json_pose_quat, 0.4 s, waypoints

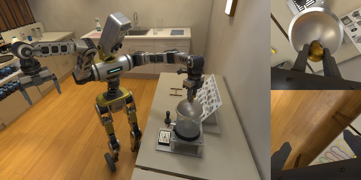R 344 -430 562, 0 0 -100, -10 100 0, 110. L 575 248 397, 0 0 -100, -6 100 0, 28. Base. Camera 1056 -349 941, -74 39 -55, 51 86 -8
{"right": {"position": [0.344, -0.430, 0.562], "rotation": [0.001, -0.048, 0.999, -0.001], "gripper": 0.110}, "left": {"position": [0.575, 0.248, 0.397], "rotation": [0.002, -0.028, 1.000, 0.000], "gripper": 0.028}, "base": [0.000, 0.000, 0.000]}

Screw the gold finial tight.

{"right": {"rotation": [0.000, -0.043, 0.999, -0.001]}, "left": {"position": [0.575, 0.248, 0.399], "rotation": [-0.002, -0.024, 1.000, 0.001], "gripper": 0.048}}
